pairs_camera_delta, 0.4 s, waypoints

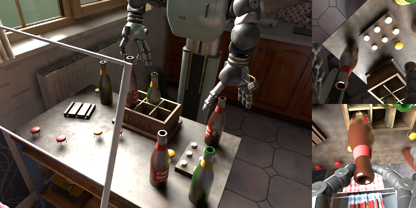R -104 -177 924, -15 94 31, 89 26 -38, 20, tips 0 -20 144, 23 77 145, 0 17 146, -23 86 142. L 237 -1 766, -5 82 57, -96 12 -27, 126, tips 0 76 145, 23 -74 147, 0 -74 147, -23 -74 147. Base. Camera 702, 5 -82 -57

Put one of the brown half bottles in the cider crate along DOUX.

R: position x=+1 y=+18 z=+13 rotation rx=-0.1 ry=+0.0 rz=+0.0 grip=-15 thumb thumb_x=+0 thumb_y=+17 thumb_z=-7 index index_x=+0 index_y=+0 index_z=+0 middle middle_x=+0 middle_y=-25 middle_z=-11 ring ring_x=+0 ring_y=+0 ring_z=+0 | L: position x=+0 y=+0 z=+0 | base forward=+0 left=+0 turn_left=+0.0
